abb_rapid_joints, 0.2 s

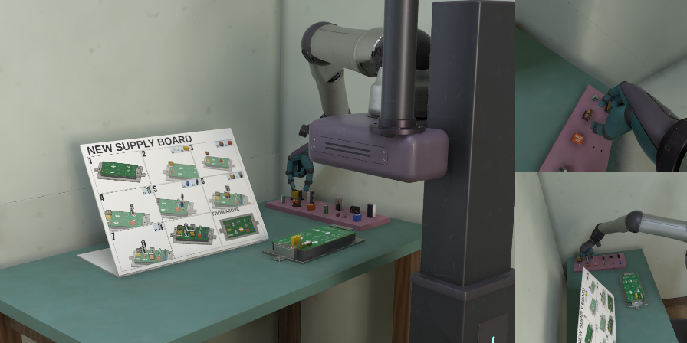R joints 17 87 -37 50 -87 -47 93, 688 -284 75, -2 5 -100, 99 12 -1, 20, tips 15 22 124, 16 72 125, 7 43 74, -10 40 66, -21 39 59. Torso joints 865. Base. Camera -822 1010 513, 78 -59 -20, -60 -80 0
MoveAbsJ [16.6,86.5,-37.2,49.7,-86.6,-46.5,93.1], vmax, fine, tool0;
g_MoveTo 19.9;
Set_thumb [14.9,22.4,124.0];
Set_index [15.6,71.7,125.2];
Set_middle [6.6,43.1,73.8];
Set_ring [-9.6,40.2,65.9];
Set_little [-21.2,38.8,59.3];
Set_torso [865.4];
Set_base [0.0,0.0,0.0];

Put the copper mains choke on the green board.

MoveAbsJ [16.8,87.2,-37.0,48.8,-86.3,-46.2,93.1], vmax, fine, tool0;
Set_thumb [14.8,22.6,124.0];
Set_index [15.8,71.8,125.3];
Set_middle [5.8,43.3,73.2];
Set_ring [-9.7,40.8,65.0];
Set_little [-21.0,38.8,59.0];
Set_base [0.0,-0.1,0.0];
